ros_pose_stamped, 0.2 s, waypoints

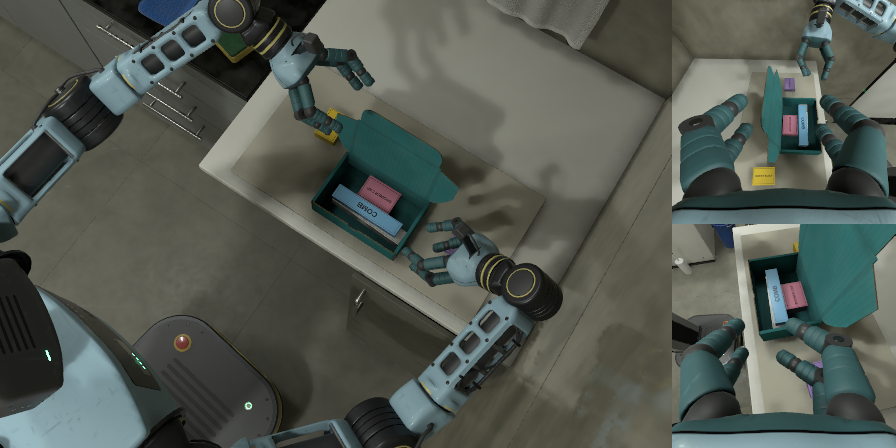R 584 -246 957, 5 74 -67, 100 -6 0, 42, tips 19 -48 131, 19 10 131, -19 -1 125, -19 -51 131. L 620 -13 1099, 15 -84 -52, -99 -17 -1, 74, tips 18 45 131, 19 -46 131, -19 -45 131, -19 45 131. Base. Camera 251 -322 2045, 22 19 -96, 67 -75 0
right_pose: {position: {x: 0.5837, y: -0.2461, z: 0.9569}, orientation: {x: -0.664, y: -0.626, z: -0.299, w: 0.278}}
right_gripper: {position: 0.0418}
right_thumb: {thumb_x: 0.0187, thumb_y: -0.0484, thumb_z: 0.1312}
right_index: {index_x: 0.0186, index_y: 0.0095, index_z: 0.1315}
right_middle: {middle_x: -0.0186, middle_y: -0.0015, middle_z: 0.1246}
right_ring: {ring_x: -0.0186, ring_y: -0.0508, ring_z: 0.1315}
left_pose: {position: {x: 0.6200, y: -0.0133, z: 1.0994}, orientation: {x: 0.665, y: -0.565, z: 0.377, w: 0.312}}
left_gripper: {position: 0.0744}
left_thumb: {thumb_x: 0.0184, thumb_y: 0.0450, thumb_z: 0.1312}
left_index: {index_x: 0.0186, index_y: -0.0456, index_z: 0.1310}
left_middle: {middle_x: -0.0186, middle_y: -0.0450, middle_z: 0.1312}
left_ring: {ring_x: -0.0186, ring_y: 0.0448, ring_z: 0.1311}
base: {forward: 0.0000, left: 0.0000, turn_left: 0.000}

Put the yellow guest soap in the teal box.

right_pose: {position: {x: 0.5834, y: -0.2458, z: 0.9570}, orientation: {x: -0.661, y: -0.630, z: -0.297, w: 0.279}}
right_gripper: {position: 0.0412}
right_index: {index_x: 0.0186, index_y: 0.0093, index_z: 0.1314}
right_middle: {middle_x: -0.0186, middle_y: -0.0011, middle_z: 0.1250}
right_ring: {ring_x: -0.0186, ring_y: -0.0511, ring_z: 0.1314}
left_pose: {position: {x: 0.6607, y: 0.0715, z: 1.0653}, orientation: {x: 0.665, y: -0.564, z: 0.377, w: 0.311}}
left_gripper: {position: 0.0746}
left_thumb: {thumb_x: 0.0184, thumb_y: 0.0452, thumb_z: 0.1312}
left_index: {index_x: 0.0186, index_y: -0.0457, index_z: 0.1308}
left_middle: {middle_x: -0.0186, middle_y: -0.0450, middle_z: 0.1309}
left_ring: {ring_x: -0.0186, ring_y: 0.0449, ring_z: 0.1309}
base: {forward: -0.0004, left: -0.0003, turn_left: -0.001}
